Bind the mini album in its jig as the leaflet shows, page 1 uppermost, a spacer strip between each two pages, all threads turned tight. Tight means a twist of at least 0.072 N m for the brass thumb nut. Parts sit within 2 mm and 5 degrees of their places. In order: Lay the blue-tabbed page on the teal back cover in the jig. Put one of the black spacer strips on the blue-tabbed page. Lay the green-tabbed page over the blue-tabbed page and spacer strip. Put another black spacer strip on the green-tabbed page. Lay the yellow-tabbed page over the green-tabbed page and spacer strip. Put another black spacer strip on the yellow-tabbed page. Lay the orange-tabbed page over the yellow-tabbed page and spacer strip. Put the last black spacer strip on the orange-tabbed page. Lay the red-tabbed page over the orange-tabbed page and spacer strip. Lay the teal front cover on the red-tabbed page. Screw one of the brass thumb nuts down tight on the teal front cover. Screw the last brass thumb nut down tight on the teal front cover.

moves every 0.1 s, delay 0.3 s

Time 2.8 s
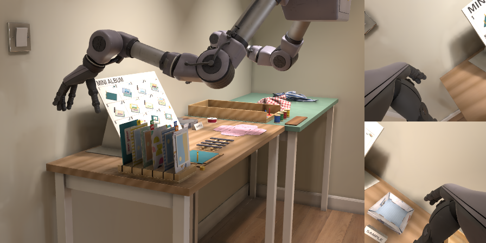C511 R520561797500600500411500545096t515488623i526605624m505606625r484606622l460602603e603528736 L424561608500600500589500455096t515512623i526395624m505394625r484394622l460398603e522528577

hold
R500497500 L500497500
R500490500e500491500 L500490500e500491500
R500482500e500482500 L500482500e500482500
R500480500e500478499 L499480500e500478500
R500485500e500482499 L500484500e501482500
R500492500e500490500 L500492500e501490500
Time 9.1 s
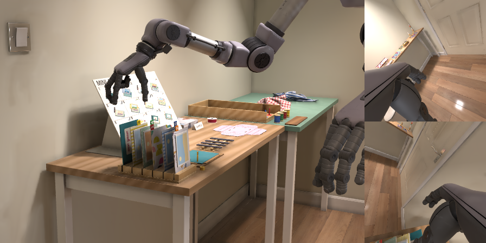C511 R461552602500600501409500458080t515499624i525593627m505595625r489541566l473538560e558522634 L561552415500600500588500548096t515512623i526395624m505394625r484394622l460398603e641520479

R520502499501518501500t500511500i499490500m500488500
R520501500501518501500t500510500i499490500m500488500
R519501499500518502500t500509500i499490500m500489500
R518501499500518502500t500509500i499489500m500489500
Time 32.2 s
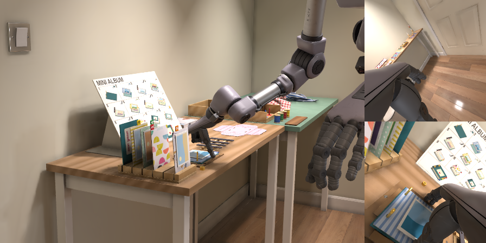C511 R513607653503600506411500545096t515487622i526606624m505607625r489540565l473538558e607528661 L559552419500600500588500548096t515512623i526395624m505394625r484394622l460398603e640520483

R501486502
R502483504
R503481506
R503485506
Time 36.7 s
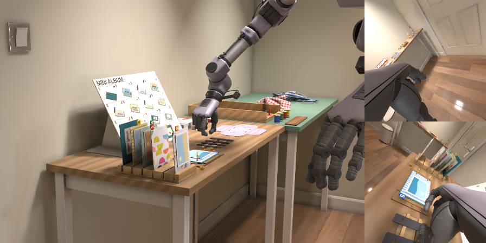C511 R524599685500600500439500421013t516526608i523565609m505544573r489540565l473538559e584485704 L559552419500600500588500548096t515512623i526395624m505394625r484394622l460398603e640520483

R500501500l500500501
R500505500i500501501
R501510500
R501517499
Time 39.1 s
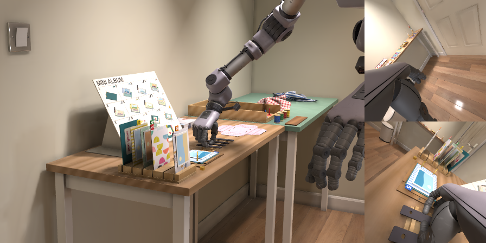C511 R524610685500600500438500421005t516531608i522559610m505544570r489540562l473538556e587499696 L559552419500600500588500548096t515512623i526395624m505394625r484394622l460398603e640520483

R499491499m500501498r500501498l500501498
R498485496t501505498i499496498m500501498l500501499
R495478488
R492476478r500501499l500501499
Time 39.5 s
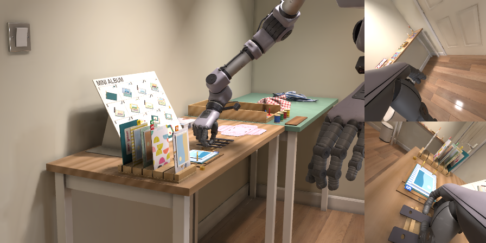C511 R524609684500600500438500421005t515531608i522558609m505544566r489540559l473538554e587498697 L559552419500600500588500548096t515512623i526395624m505394625r484394622l460398603e640520483

R487484467
R483493457499500500500
R480499449
R478501446
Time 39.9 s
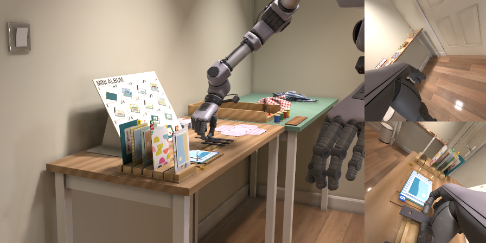C511 R522601680500600500438500421005t515531608i522558609m505545564r488541557l472539552e586490702 L559552419500600500588500548096t515512623i526395624m505394625r484394622l460398603e640520483

R480501451
R482501457
R488501471
R493501482
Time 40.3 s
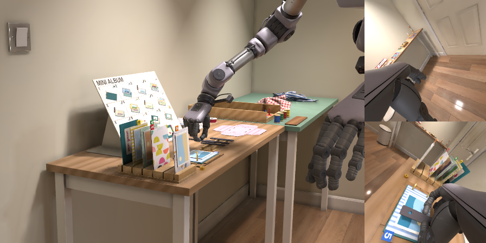C511 R514599660500600499438500421005t515531608i522558609m505545564r488542557l472540552e590501695 L559552419500600500588500548096t515512623i526395624m505394625r484394622l460398603e640520483

R497500492
hold
hold
hold
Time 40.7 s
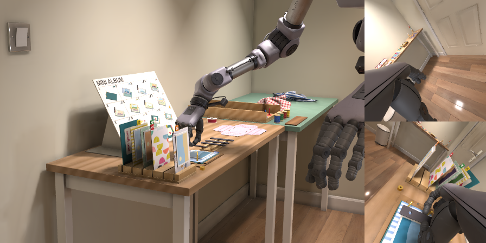C511 R508599646500600499438500421005t515531608i522558609m505545564r488542557l472540552e590512685 L559552419500600500588500548096t515512623i526395624m505394625r484394622l460398603e640520483

R498501496
R495503491501500500500
R492504486501501500500
R492505485501502499500
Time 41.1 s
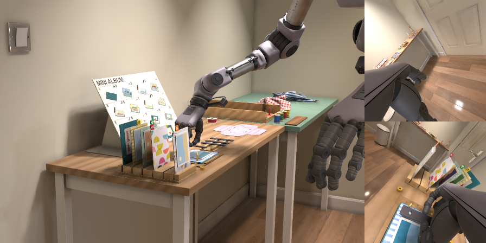C511 R508599645500600499438500421005t515531608i522558609m505545564r488542557l472540552e590513685 L559552419500600500588500548096t515512623i526395624m505394625r484394622l460398603e640520483

R494505490
R498505496
R500504500
R500503500
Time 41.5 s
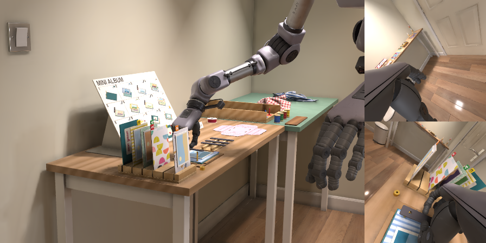C511 R505601640501600501437501422005t515531608i522558609m505545564r488542557l472540552e589518679 L559552419500600500588500548096t515512623i526395624m505394625r484394622l460398603e640520483

hold
hold
hold
R500504500501500500500
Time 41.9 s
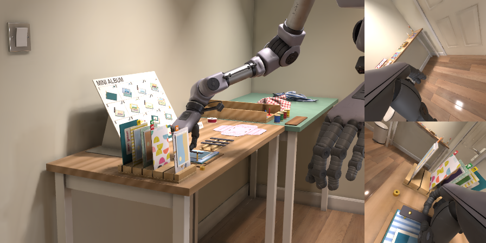C511 R505603639501600501437501422005t515531608i522558609m505545564r488542557l472540552e589519676 L559552419500600500588500548096t515512623i526395624m505394625r484394622l460398603e640520483

R500507500t502506497i500496499
R500511500502500499500
R500513500503500499500
R500512499503500499500
R500509499t502504499i500497499
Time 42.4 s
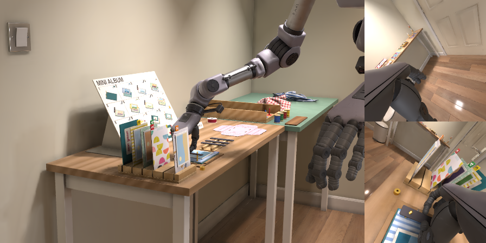C511 R505605639501600502437502422005t515531608i522558610m505545564r488542557l472540552e589520675 L559552419500600500588500548096t515512623i526395624m505394625r484394622l460398603e640520483

R500505500502500500500t501501500i500499500
R500501500501500500500t500499500i500501500
hold
Rt500499500i500501500
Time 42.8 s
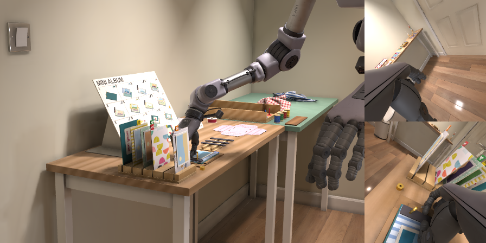C511 R505609639502600505437506422005t515531608i522558610m505545564r488542557l472540552e588523670 L559552419500600500588500548096t515512623i526395624m505394625r484394622l460398603e640520483

Rt500498500i500502500
Rt500496500i501504500
Rt500493500i501508500m500499503r500499502l500499502
Rt500496500m500499506r500499503l500499504
Rm500500506r500498508l500499505
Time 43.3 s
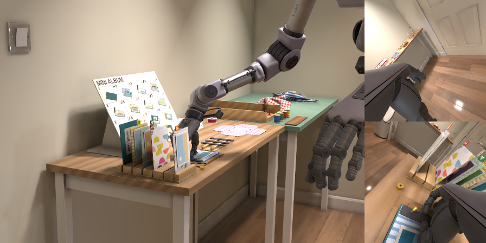C511 R505609639503600506437506423007t515530609i522560610m505545564r488542557l472540552e588523670 L559552419500600500588500548096t515512623i526395624m505394625r484394622l460398603e640520483

R500500500t500501500m500500506r500499508l500499505
R501496500m500500504r500499507l500499504
R501491500i500500499m500500503r500500507
R502482503m500500502r500501505
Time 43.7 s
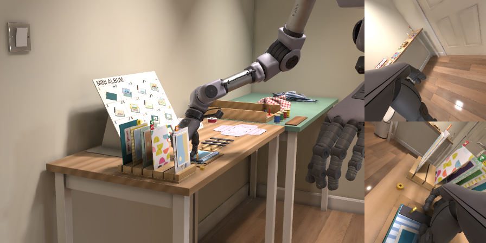C511 R505609639502600506437506422015t515525608i523567610m505544569r489541559l473539555e588523670 L559552419500600500588500548096t515512623i526395624m505394625r484394622l460398603e640520483

R502475505r500501501
R503479506r500500498
R502486504
R501493502
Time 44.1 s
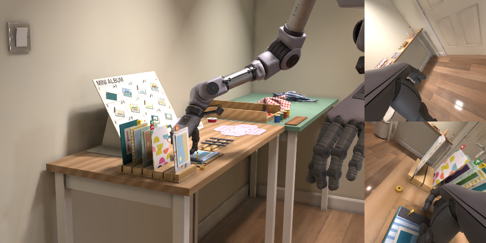C511 R505605639502600506437506423015t515526608i523567609m505544574r489540568l473538559e589521673 L559552419500600500588500548096t515512623i526395624m505394625r484394622l460398603e640520483

Rr500500499
hold
hold
Rt500499501i500501503m500500501
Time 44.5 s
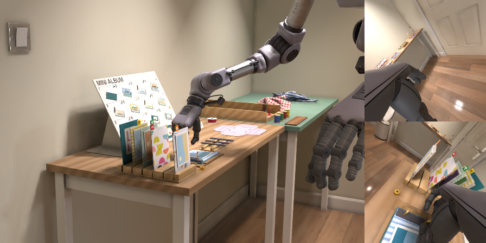C511 R506598641502600506437506423015t515526608i523567609m505544574r489540567l473538559e590517680 L559552419500600500588500548096t515512623i526395624m505394625r484394622l460398603e640520483

Rt500494508i501509511m500501512
Rt499480515i502523516m500512533
Rt500473514i503531512m500541547
Rt500469507i502527504m500555539
Ri501513500m500550519
Ri501506499m500528503
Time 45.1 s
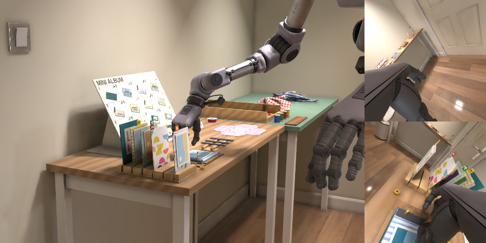C511 R506598641503600506437506423027t515519616i523578621m505544588r489540566l473538559e590517680 L559552419500600500588500548096t515512623i526395624m505394625r484394622l460398603e640520483

Rt500496499m500512499
hold
hold
R498497500500502500500t500507502i500496501m500497500
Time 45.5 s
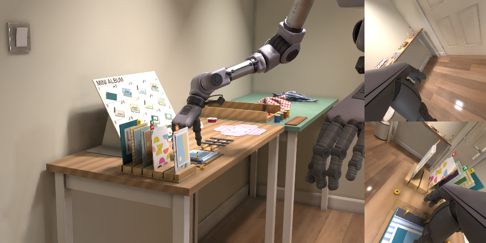C511 R506598641503600506437506423096t515489623i526604625m505602626r489540566l473538559e590517680 L559552419500600500588500548096t515512623i526395624m505394625r484394622l460398603e640520483

R497493499501505500500t500511502i499493501m500493500
R494488497501511499500t500511501i499491500m500490500
R491483496501516499500t500510500i499494499m500489500
R488477495501521499500t500509499m500489500
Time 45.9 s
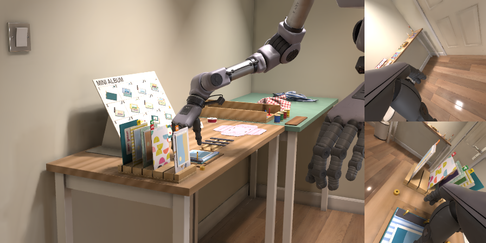C511 R506598641503600506436506423096t515489623i526603625m505606626r489540566l473538559e590517680 L559552419500600500588500548096t515512623i526395624m505394625r484394622l460398603e640520483

R488474495502524500500t500510500i500496499m500489500
R488473495501527501500t500510500i499493500m500489500
R487472494500529503500t500511500i499490500m500489500
R486470493500530505500t500510500i499489500m500488500
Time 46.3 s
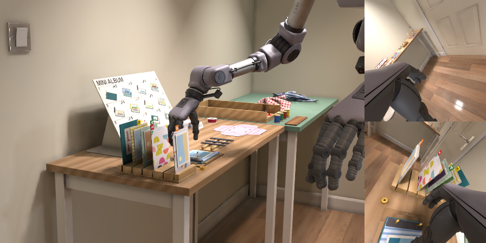C511 R502591640506600507421508439075t515503625i525592626m505593626r489540566l473538559e591517679 L559552419500600500588500548096t515512623i526395624m505394625r484394622l460398603e640520483

R485469491500530507500t500510500i499490500m500488500
R484468487500529508500t500509500i499490500m500488500
R482469483499528509500t500509500i499490500m500489500
R479473477499524508500t500510500i499489500m500489500
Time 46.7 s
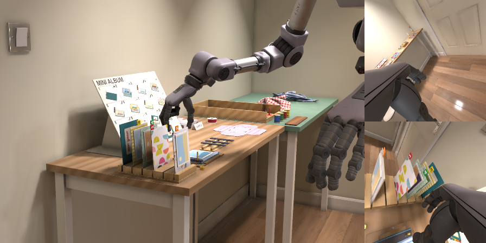C511 R497578638504600505403505476050t515515624i524582626m505579626r489540566l473538559e592520675 L559552419500600500588500548096t515512623i526395624m505394625r484394622l460398603e640520483

R476477472499521506500t500510500i499489500m500494500
R474486468498518503500t500504500i499493500m500495500
R475495469498515501500t500504500i499493500
R479503473499512500500t500502499i500497499m500498499
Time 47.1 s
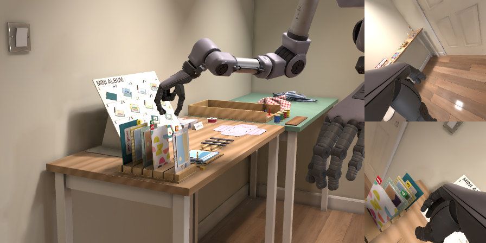C511 R489565631494600504402493516026t515526625i522570626m505565626r489540566l473538559e590529659 L559552419500600500588500548096t515512623i526395624m505394625r484394622l460398603e640520483

R484507478500509500500t500507498i500495498m500496498r500500498l500500499
R490507485500506500500t500502500i500499500m500499500r500501500l500500501
R494505491500504500500t500502500i500498500m500499500r500500499l500499500
Rt500504499i500497499m500498499r500500498l500500498
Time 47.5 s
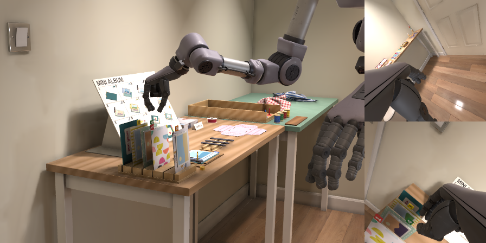C511 R478562618492600503408491539013t515532625i522561626m505560626r489540566l473538559e580532635 L559552419500600500588500548096t515512623i526395624m505394625r484394622l460398603e640520483

Rt500499500i500501500m500501500r500500501l500501500
R500500500l500500501
Rt500497501i500503501r500500502
hold
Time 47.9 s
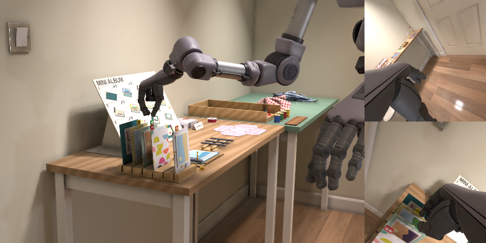C511 R475564614492600504411492545007t515536624i521558625m505558625r489540565l473537559e577531627 L559552419500600500588500548096t515512623i526395624m505394625r484394622l460398603e640520483

R500505500
R500511500
R502519499
R502524499
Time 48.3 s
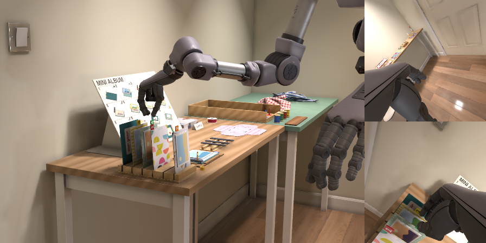C511 R475564614492600504411491545010t515534624i522560625m505559625r489540566l473537560e577532627 L559552419500600500588500548096t515512623i526395624m505394625r484394622l460398603e640520483

R502524499
R502520499
R501513499
R501508500t500502500i500499500m500499500
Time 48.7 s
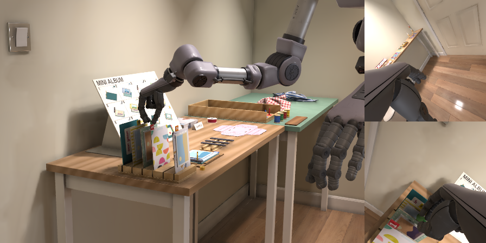C511 R475572613492600504411492545010t515534624i522560625m505559625r489540566l473537560e578532627 L559552419500600500588500548096t515512623i526395624m505394625r484394622l460398603e640520483

Rt500505500i500495500m500495500
hold
Rt500505500i500495500m500495500
Rt500499500i500495500
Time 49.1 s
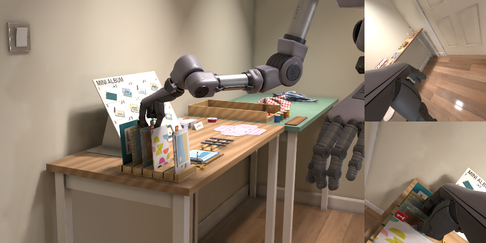C511 R476578613492600504411491545010t515534624i522560625m505559625r489540566l473537560e579532627 L559552419500600500588500548096t515512623i526395624m505394625r484394622l460398603e640520483

Rt500503499i500499499m500499499
Rt501508497i500497498m500497498r500500498l500501498
Rt502515495i500496498m500496497r500500497l500500497
Ri500495498m500495497
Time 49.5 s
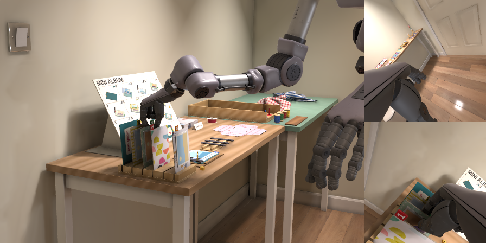C511 R476578613492600504411491545003t515537625i521555626m505555626r489540566l473537560e579532627 L559552419500600500588500548096t515512623i526395624m505394625r484394622l460398603e640520483

Ri500494498m500494497r500500497l500500498
Rt501511496r500500497l500500498
Rl500500498
Rr500500497l500500498
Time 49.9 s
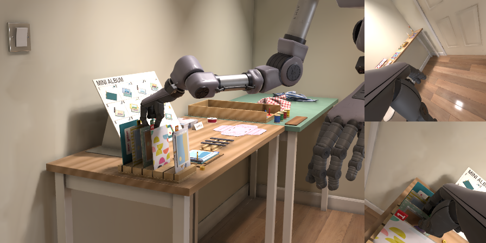C511 R476578613492600504411491545001t515539624i521555625m505555625r489540563l473537557e579532627 L559552419500600500588500548096t515512623i526395624m505394625r484394622l460398603e640520483

hold
R499495500r500501497l500501498
R499488501
R500479505
R503474511r500501498l500501498
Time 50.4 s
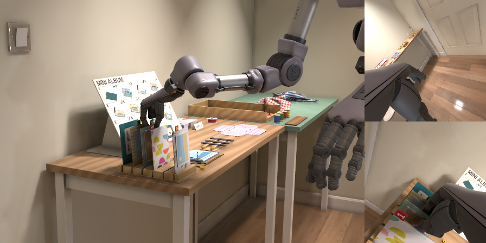C511 R476578613492600504411491545001t515539624i521555625m505555625r489540559l473538555e579532627 L559552419500600500588500548096t515512623i526395624m505394625r484394622l460398603e640520483

R508473523
R514476534
R520481544499501499500
R524485549497501497500m500495498r500501500l500501499
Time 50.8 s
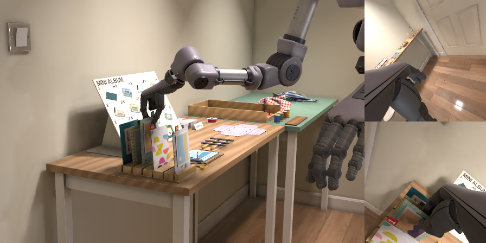C511 R476570615492600504411491545000t515539624i521555625m505554625r488541557l473539553e579532629 L559552419500600500588500548096t515512623i526395624m505394625r484394622l460398603e640520483

R523491547494501494500
R521498540490502490500
R519505532485504485500
R517511527481506480500
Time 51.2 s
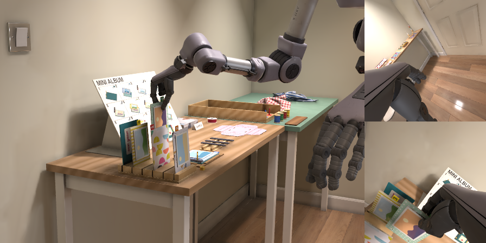C511 R484561633494600502411494546000t515539624i521555625m505554625r488542556l472539551e584530652 L559552419500600500588500548096t515512623i526395624m505394625r484394622l460398603e640520483

R516514524479509478500
R516515522478512477500
R517517520478515479500
R518518521477518481500
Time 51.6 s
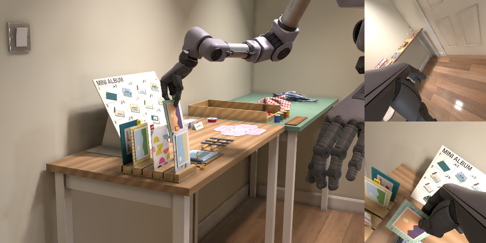C511 R494563646513597481415521549000t515539624i521555625m505554625r488543556l472540551e582512683 L559552419500600500588500548096t515512623i526395624m505394625r484394622l460398603e640520483

R519519522477521483500
R520519522478523486500
R521520522479526489500
R522520521481527491500
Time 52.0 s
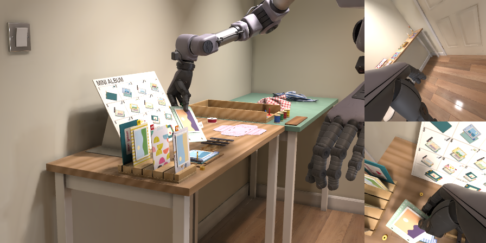C511 R502570654533578447438560551000t515539624i521555625m505554625r488543556l472540551e575489699 L559552419500600500588500548096t515512623i526395624m505394625r484394622l460398603e640520483

R523519520482528492500
R525518519484530494500
R525517518486531495500
R525518518488531496500
